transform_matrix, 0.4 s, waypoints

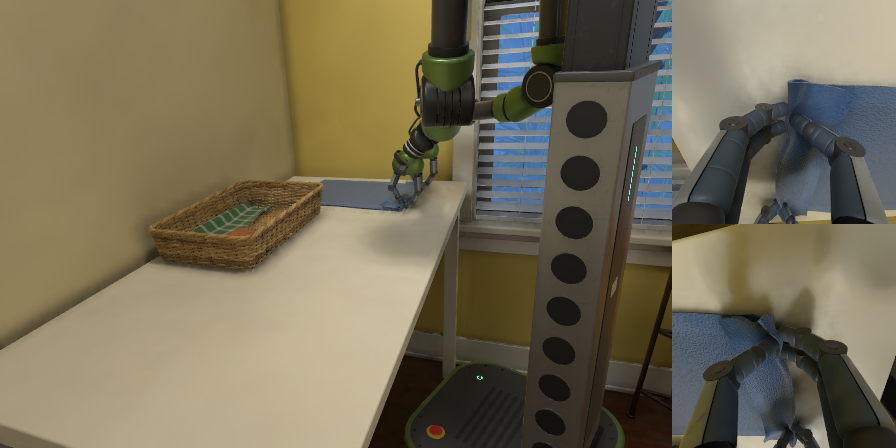R 440 -285 799, 6 2 -100, -96 -27 -6, 0, tips 0 -14 144, 12 2 146, -12 2 146. L 382 -99 798, 5 1 -100, 96 28 5, 1, tips 0 15 144, 12 -3 147, -12 -3 147. Base. Camera -321 984 1220, 63 -69 -35, -75 -65 -7
right matrix: 0.275 -0.960 0.056 0.440 -0.961 -0.275 0.015 -0.285 0.001 -0.058 -0.998 0.799; gripper: 0.000; thumb: 0.000 -0.014 0.144; index: 0.012 0.002 0.146; middle: -0.012 0.002 0.146
left matrix: -0.281 0.958 0.050 0.382 0.960 0.281 0.009 -0.099 -0.006 0.050 -0.999 0.798; gripper: 0.001; thumb: 0.000 0.015 0.144; index: 0.012 -0.003 0.147; middle: -0.012 -0.003 0.147
base: 0.000 0.000 0.000

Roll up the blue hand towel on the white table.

right matrix: 0.276 -0.958 0.084 0.442 -0.961 -0.275 0.023 -0.284 0.001 -0.087 -0.996 0.809; thumb: 0.000 0.012 0.130; index: 0.012 -0.018 0.135; middle: -0.012 -0.018 0.134
left matrix: -0.281 0.956 0.082 0.385 0.960 0.280 0.017 -0.097 -0.007 0.083 -0.996 0.809; gripper: 0.000; thumb: 0.000 -0.012 0.130; index: 0.012 0.018 0.134; middle: -0.012 0.018 0.134
